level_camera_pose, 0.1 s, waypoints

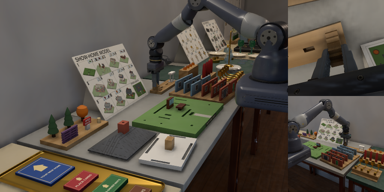R 57 460 1656, -1 100 0, -46 0 -89, 24. Base. Camera 509, 0 30 95, 100 1 0
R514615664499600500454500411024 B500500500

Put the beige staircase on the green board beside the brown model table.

R514612664499600500455500411000 B501500500
